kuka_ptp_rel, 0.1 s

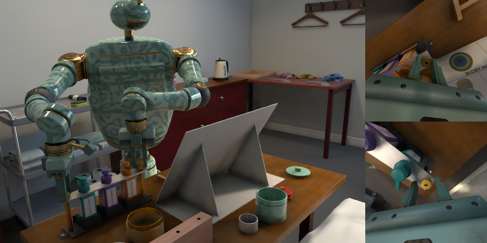R joints 79 23 -64 49 101 -113 156, 632 -260 124, 0 -2 -100, 99 -13 0, 40. L joints 76 -1 -73 70 106 -122 95, 502 -37 128, -1 2 -100, 22 98 1, 24. Torso joints 319. Base. Camera 1479 -130 534, -94 23 -27, 25 97 -4

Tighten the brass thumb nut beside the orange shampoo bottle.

R: PTP_REL {A1 0.00, A2 -0.03, A3 0.01, A4 -0.11, A5 -0.03, A6 0.04, A7 -0.09}
L: PTP_REL {A1 -0.42, A2 -0.31, A3 0.76, A4 -0.36, A5 -0.14, A6 -0.80, A7 -9.03}
L: GRIP(15.5)
